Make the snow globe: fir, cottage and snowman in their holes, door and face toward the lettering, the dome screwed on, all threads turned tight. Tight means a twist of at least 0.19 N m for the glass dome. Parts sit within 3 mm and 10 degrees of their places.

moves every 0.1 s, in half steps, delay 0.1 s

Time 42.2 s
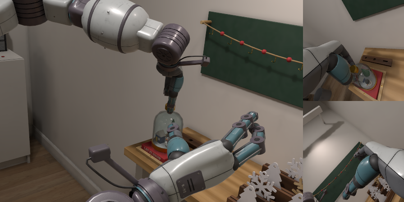C520 R533556382528488595590469469119t521486652i530630654m506630655e461627245 L523591496500600502473502404013t522466653i524419654m509446584e405522505

L500498503497604497500e407534566
L500498503497598497500m500499497
L500498503497588497500e435536542
L502498501497580497500
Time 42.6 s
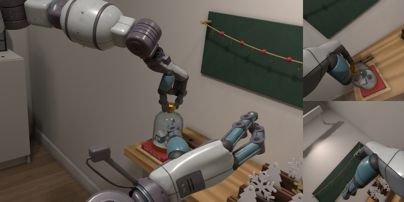C520 R533556382528488595590469469119t521486652i530630654m506630655e461627245 L523591496501600502419502441013t522466653i524419654m509446581e392527514

L502498501497574497500m500499499
L502498501496572499500e483538517
L502498501497570500500
L503496500497568500500e512568510
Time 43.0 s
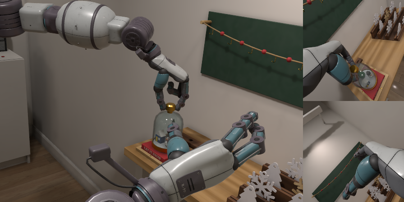C520 R533556382528488595590469469119t521486652i530630654m506630655e461627245 L523591496502600501400502494014t522466653i524419654m509444579e385535519

L501496498497570500500e526596506
L500498500497574500500e548602496
L500498500497576500500e562596482
L501498498496570502500e569576472
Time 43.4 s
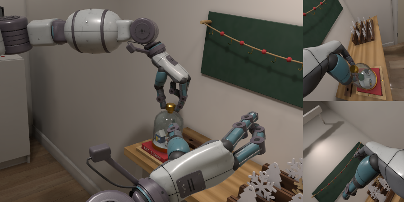C520 R533556382528488595590469469119t521486652i530630654m506630655e461626245 L524591495502600500414502551014t522466653i524419654m509444579e393557519

L500498497497562503500
L500498497499542502500
hold
hold
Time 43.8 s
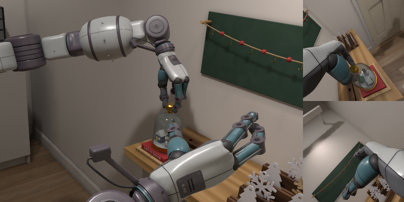C520 R533557382528488595590469469119t521486652i530630654m506630655e461627245 L524591495502600498439503579014t522466653i524419654m509444579e402562515

hold
hold
hold
hold
L501496498
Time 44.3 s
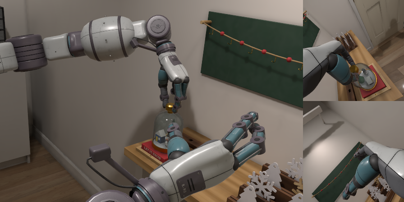C520 R533556382528488595590469469119t521486652i530630654m506630655e461627245 L524591495501600498439502579014t522466653i524419654m509444579e402562515

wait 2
L498496499
hold
Lt501485496i502514496
L500496500500498500500t500496499i500503499
L500496500500496500500t500501500i500499500
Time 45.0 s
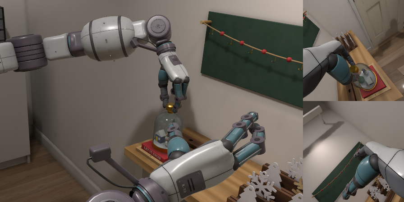C520 R533556382528488595590469469119t521486652i530630654m506630655e461627245 L524591495501600498439502579014t522466653i524419654m509444579e402562515

hold
Lt500501500
Li500499500
L500500500500498500500t500502500i500496500
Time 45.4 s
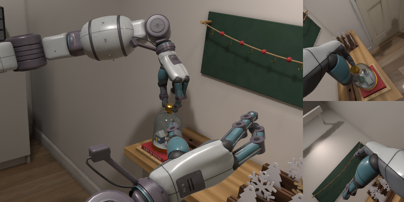C520 R533556382528488595590469469119t521486652i530630654m506630655e461627245 L524590495501600498438502578018t522469653i524417654m509444579e402562515

L500500500500494500500t500503500
L500500500500486500500t500503499
L500500500500470500500t500502500i499499500m500501502
L500500503500452500500i499499500m500501507
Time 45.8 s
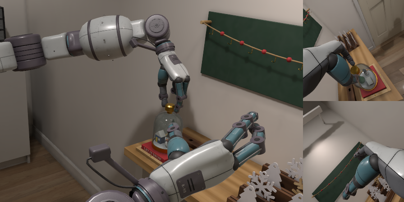C520 R533556382528488595590469469119t521486652i530630654m506630655e461627245 L524590495501600498434502575022t522472653i524414655m509444579e401562516

L499500502500438500500m500502509e451484524
L499498502500428500500t499499500i499499500m500501509
L499498502501424498500i499499500m500500506
L500502500501422498500e466472513
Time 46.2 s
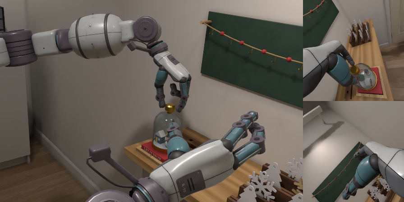C520 R533556382528488595590469469119t521486652i530630654m506630655e461627245 L524590496501600499408501540023t522473653i523413654m509446589e391559520

L500500500501422498500m500499502e485478505
L500498500501422498500
L500500500501418498500
L500498500501414498500
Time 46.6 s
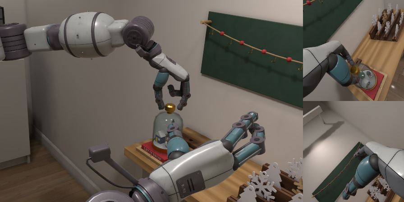C520 R533556382528488595590469469119t521486652i530630654m506630655e461627245 L524591496502600499403501476023t521472653i522412654m509445592e389554521

L500500500503408500500e550472475
L500500500502402501500
L501498498503396503500
L501500498503392503500e597480441
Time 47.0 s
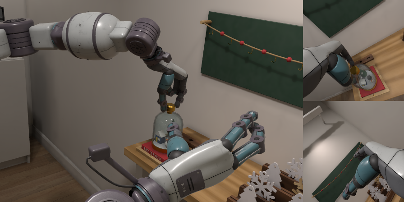C520 R533556382528488595590469469119t521486652i530630654m506630655e461627245 L523590496502600499434501425023t521472653i522412654m509445592e397550517

L501502498503390503500e598460431
Re502500501 L500502497505390504500e594428417
L500498497503392505500e592410405
L500492497502394504500e586418399
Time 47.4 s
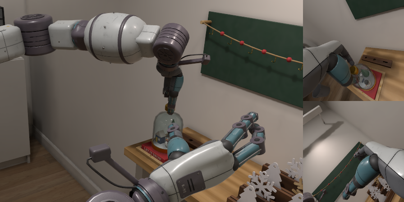C520 R533556382528488595590469469119t521486652i530630654m506630655e461627245 L523591496501600501518501402023t521472653i522412654m509445592e420537498

L498494499503410503500e570446412
L500496500503434503500e554460428
L500498503500464503500
Le514488480
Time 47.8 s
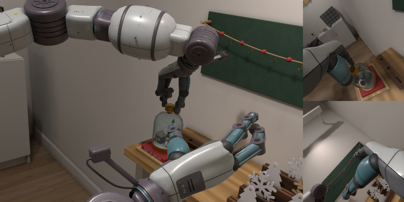C520 R533556382528488595590469469119t521486652i530630654m506630655e461627245 L523591496499600502570502428023t521472653i522412654m509445592e431528484

hold
hold
hold
hold
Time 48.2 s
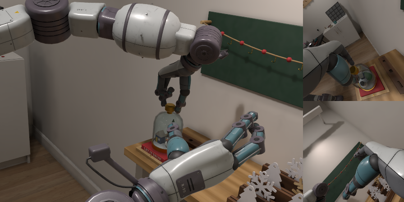C520 R533556382528488595590469469119t521486652i530630654m506630655e461627245 L523590496499600501571502430023t521472653i522412654m509445592e431528483

L500502500
hold
L500502500
hold
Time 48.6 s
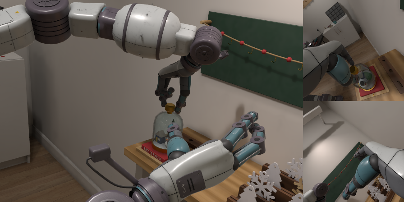C520 R533556382528488595590469469119t521486652i530630654m506630655e461627245 L523591496499600501571502429023t521472653i522412654m509445592e431528483

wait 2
L498500499t500497500i500502500
L498500499500504500500t500493500i501506500e497486497
L498500499t500491500i501509500e497480495
L497498497t500497500e497482495
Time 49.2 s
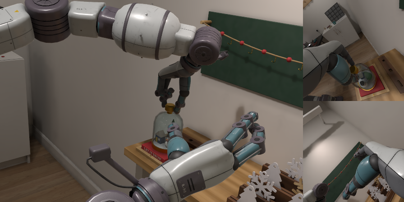C520 R533556382528488595590469469119t521486652i530630654m506630655e461627245 L523591496499600501570502428017t521468653i523416655m509445592e431527483

L497500500500504500500t500495499i500503499
L497500500500510500500t501486496i502511496m500500496
L499500502500524500500t501477493i503519494
L499498502500544500500m500500496
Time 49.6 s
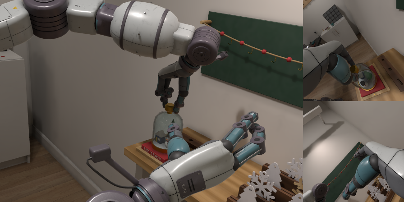C520 R533557382528488595590469469119t521486652i530630654m506630655e460627245 L523591495499600502563502422014t522466653i523419654m509445589e429524484

L499498502500572500500t501477493i503521494m500500496
L497498503500596500500m500500496
L497498503498606499500m500500496
L499498504498610499500m500500496
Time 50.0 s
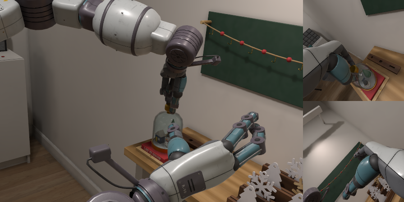C520 R533556382528488595590469469119t521486652i530630654m506630655e460627245 L523591495499600502504502400013t522466653i523419654m509445584e415520496

L500498503498610499500
L500498503497608497500m500500496e397524575
L500498503497604497500
L499498502497598497500e419536555
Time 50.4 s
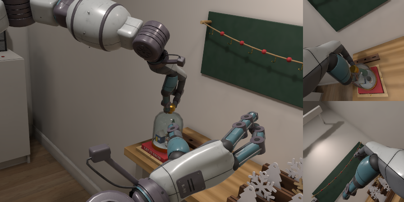C520 R533556382528488595590469469119t521486652i530630654m506630655e460627245 L523591495500600502438502421013t522466653i523419654m509445580e400522508

L499498502497590497500
L500498503497580497500
L502496504497574497500e469538524
L502496501497572500500
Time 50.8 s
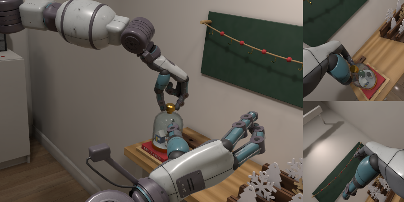C520 R533556382528488595590469469119t521486652i530630654m506630655e461627245 L523591495502600501404502474013t522466653i523419654m509445579e387530517

L502498501497570500500
L503496500496570499500e508568512
Re499500502 L503496500497570500500e525592508
L500498500497574500500e545600496
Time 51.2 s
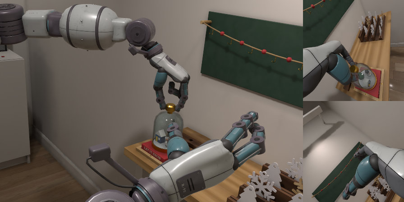C520 R533556382528488595590469469119t521486652i530630654m506630655e461627245 L523591495502600500403502525013t522466653i523419654m509445579e386541520

L500498500497578500500e558596484
L500498500497572500500e567578473
L501498498499562502500t500478493m500499499
L501496498500540500500
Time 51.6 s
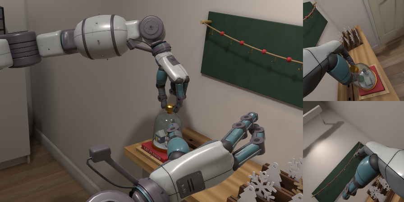C520 R533556382528488595590469469119t521486652i530630654m506630655e461627245 L523591495502600498429503571013t523466653i523419654m509445579e396560518

L500496497500518500500
hold
L500498500
hold
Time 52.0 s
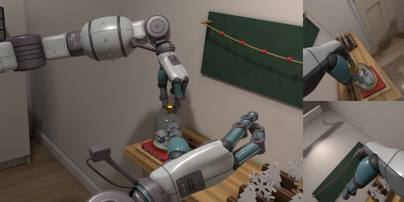C520 R533556382528488595590469469119t521486652i530630654m506630655e461627245 L523591495502600498439503579014t522466653i523418654m509444578e402562515

hold
L500496500
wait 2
L500494500502498501500t499486496i502514496
L500496500502496501500t500497499i501503499
L500496497500496500500t501500500i500499500
L498496499t501500500
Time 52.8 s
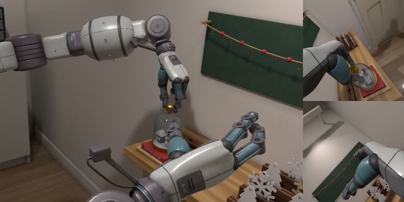C520 R533556382528488595590469469119t521486652i530630654m506630655e460627245 L523591495501600498438502578015t522467653i523418654m509444578e402562515

Li499499500
Lt499500500
L500500500500496500500t500503500i500497500
L500500500500488500500t500504500i500496500
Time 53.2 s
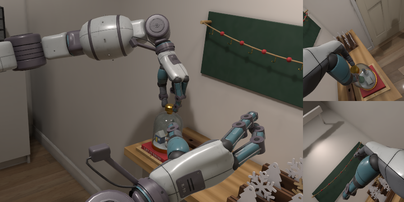C520 R533556382528488595590469469119t521486652i530630654m506630655e460627245 L523590495501600498437502578018t522468653i523416655m509444578e401562515

L500500500500472500500t500503499i500498500
L502500501500456500500t500502500i500499500m500501505e459488520
L499500502500440500500t499501500m500501507e447472526
L499498502500428500500i499499500m500500507
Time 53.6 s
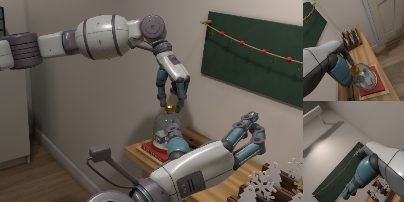C520 R533556382528488595590469469119t521486652i530630654m506630655e461627245 L524591495501600498423502564023t522472653i523413655m509445579e397561518

L500498500501424498500m499500508
L500500500500424497500i500499500m499500507e467466511
L500500500500424497500m500501505
L500498500501424498500m500500502e494454498
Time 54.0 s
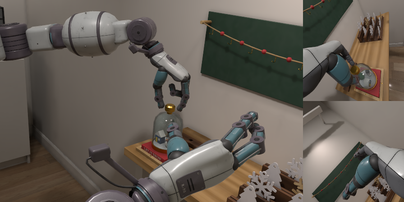C520 R533556382528488595590469469119t521486652i530630654m506630655e460626245 L523591496501600499400501507024t521473653i522412655m508445591e386552522

L500504500503422500500m500500501
L502500501503420500500m500500501
Re501500498 L500500500503412500500e544472477
L500500500503404500500
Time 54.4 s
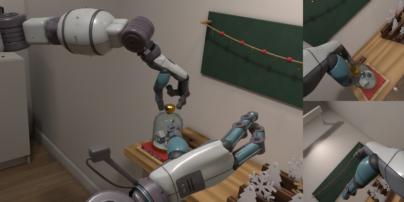C520 R533556382528488595590469469119t521486652i530630654m506630655e460627245 L523591496502600500413501451023t521473653i522412655m509446592e391545519

L501498498503396500500e579468454
L501500498503392503500
L501498498503390503500e601482434
L501500496503390503500e600468422
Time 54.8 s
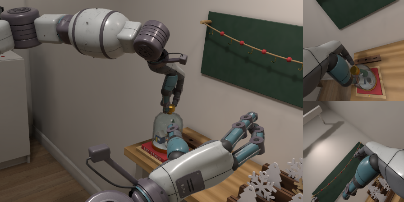C520 R533556382528488595590469469119t521486652i530630654m506630655e461627245 L523591496502600500472501404023t521473653i522412655m509446593e409541508

L498502496502392504500e598444410
L500502497503392505500e591430396
L501494498502402504500e580440400
L501494498503424503500e563460417
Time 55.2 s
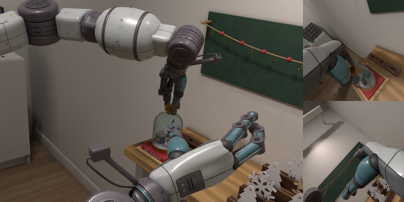C520 R533556382528488595590469469119t521486652i530630654m506630655e461627245 L523591496500600501549501413023t521473653i522412655m509446593e427529489

L500496500503452503500e538480446
L500496500502478501500
hold
hold
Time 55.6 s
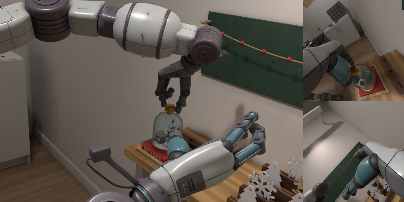C520 R533556382528488595590469469119t521486652i530630654m506630655e461627245 L523591495499600502573502432023t521473653i522412655m509446593e432526482

hold
hold
hold
L500502500
